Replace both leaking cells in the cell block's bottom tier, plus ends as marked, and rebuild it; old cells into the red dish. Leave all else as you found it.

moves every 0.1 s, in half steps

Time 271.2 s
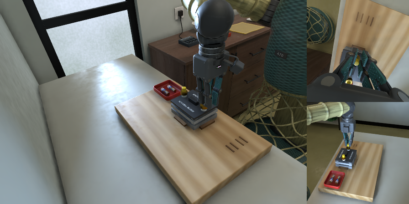C537 R532593370500600500415500447014e529520490

R500502500
hold
hold
R500508500e496510498
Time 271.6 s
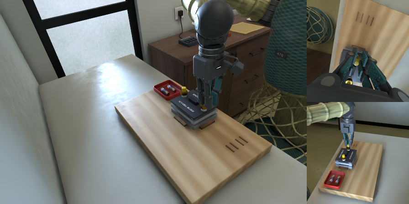C537 R532594370500600500415500447014e529521490

R500518500e494514498
R500522500e494512498
R500524500
R500526500
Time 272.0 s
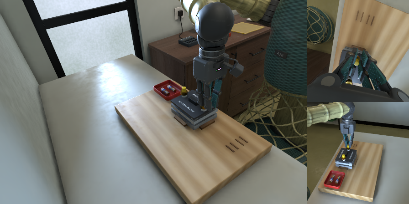C537 R532595370499600500415499447014e528522489

hold
hold
R500514500
R500504500499500497512
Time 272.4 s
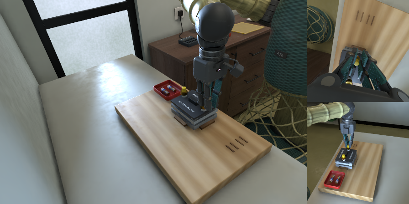C537 R532595370500600500415500447014e529522489

R500502500
hold
hold
hold
hold
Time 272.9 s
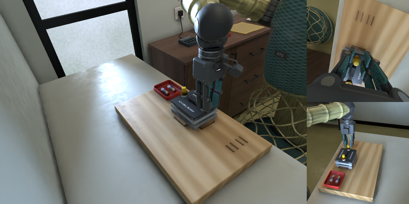C537 R532596370500600500415500447026e528522490

R500484500
R500464500e506488502
R500440500e510480502
R499426502500500500534e513472505
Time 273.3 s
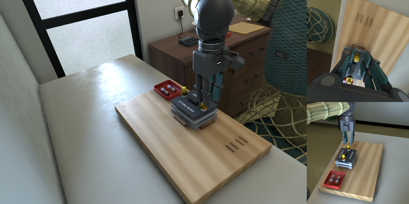C537 R532589370500600500415500447026e530519490

R495420513e512468513
R488428525e508472523
R478452532e502482531
R477480534e496494531
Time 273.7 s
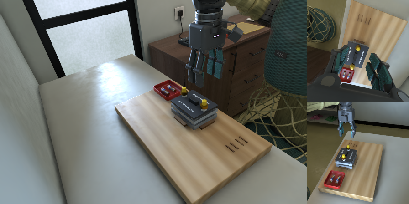C537 R529574375500600500415500447060e531513496

R487496521
hold
hold
hold
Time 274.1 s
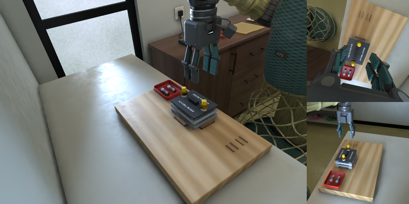C537 R528573378500600500415500447060e531513498

hold
hold
R500500500
hold
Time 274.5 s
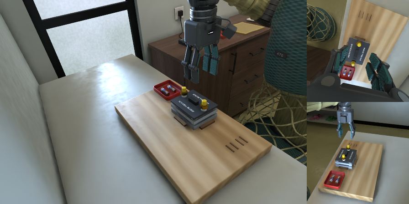C537 R528573378500600500415500447060e531513498

hold
hold
hold
hold
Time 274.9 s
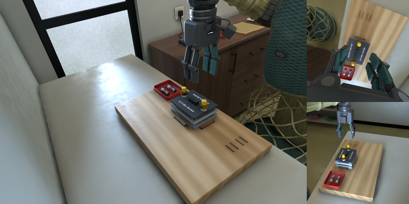C537 R527573378500600500415500447060e531513498

done
